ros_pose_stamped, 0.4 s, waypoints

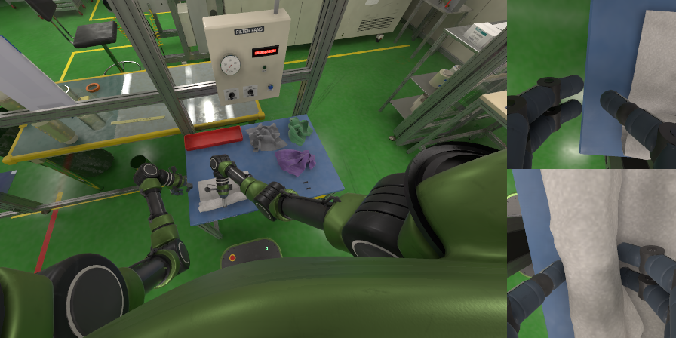R 407 74 831, -22 14 -97, 98 0 -22, 39, tips 0 -27 145, 12 28 147, -12 28 147. L 490 260 885, 0 0 -100, 0 -100 0, 14, tips 0 16 146, 12 -15 147, -12 -15 147. Base. Camera 97 -13 1733, 45 -11 -88, -23 -97 0
right_pose: {position: {x: 0.4074, y: 0.0742, z: 0.8313}, orientation: {x: -0.707, y: -0.695, z: 0.028, w: 0.128}}
right_gripper: {position: 0.0385}
right_thumb: {thumb_x: 0.0000, thumb_y: -0.0273, thumb_z: 0.1450}
right_index: {index_x: 0.0115, index_y: 0.0284, index_z: 0.1469}
right_middle: {middle_x: -0.0115, middle_y: 0.0284, middle_z: 0.1468}
left_pose: {position: {x: 0.4904, y: 0.2597, z: 0.8846}, orientation: {x: 1.000, y: -0.002, z: 0.001, w: 0.001}}
left_gripper: {position: 0.0141}
left_thumb: {thumb_x: 0.0000, thumb_y: 0.0162, thumb_z: 0.1456}
left_index: {index_x: 0.0115, index_y: -0.0152, index_z: 0.1470}
left_middle: {middle_x: -0.0115, middle_y: -0.0149, middle_z: 0.1469}
base: {forward: 0.0000, left: 0.0000, turn_left: 0.000}

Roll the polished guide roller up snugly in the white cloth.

right_pose: {position: {x: 0.4111, y: 0.0736, z: 0.8274}, orientation: {x: -0.707, y: -0.694, z: 0.038, w: 0.134}}
right_gripper: {position: 0.0235}
right_thumb: {thumb_x: 0.0000, thumb_y: 0.0085, thumb_z: 0.1279}
right_index: {index_x: 0.0115, index_y: -0.0018, index_z: 0.1361}
right_middle: {middle_x: -0.0115, middle_y: -0.0009, middle_z: 0.1360}
left_pose: {position: {x: 0.4900, y: 0.2594, z: 0.8849}, orientation: {x: 1.000, y: -0.002, z: 0.001, w: 0.001}}
left_gripper: {position: 0.0143}
left_thumb: {thumb_x: 0.0000, thumb_y: 0.0160, thumb_z: 0.1455}
left_index: {index_x: 0.0115, index_y: -0.0151, index_z: 0.1471}
left_middle: {middle_x: -0.0115, middle_y: -0.0151, middle_z: 0.1470}
